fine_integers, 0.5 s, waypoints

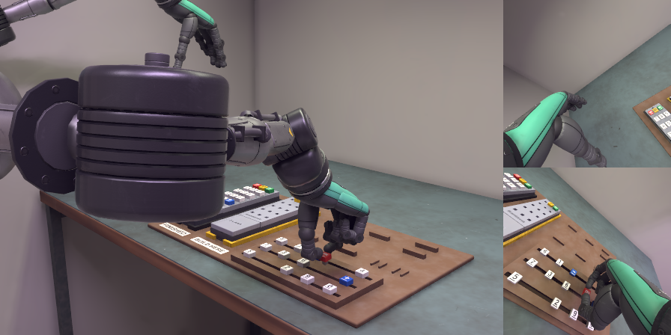R 537 -341 42, 0 1 -100, 100 -2 0, 3, tips 18 33 107, 18 57 109, 7 44 65, -10 41 59, -22 40 53. L 701 126 280, 0 0 -100, -100 0 0, 96, tips 15 12 123, 21 -106 124, 4 -106 125, -13 -107 122, -28 -104 102. Base. Camera -55 -800 378, 67 69 -26, 71 -70 -1
53703,-34113,4155,-22353,-21986,-62,271,1767,3281,10693,1828,5738,10858,674,4367,6539,-997,4084,5850,-2168,4024,5272,70097,12557,27998,22213,-22211,-12,9600,1512,1202,12308,2107,-10571,12421,399,-10626,12528,-1252,-10685,12156,-2809,-10446,10217,0,0,0

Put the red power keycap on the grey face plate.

60177,-26143,5721,-22420,-21896,-36,0,1760,3635,10457,1915,5155,10540,673,4465,6444,-1008,4098,5840,-2137,4041,5229,70108,12572,27988,22209,-22220,-6,9600,1512,1200,12309,2107,-10571,12421,399,-10626,12528,-1252,-10685,12156,-2809,-10446,10217,8,11,2
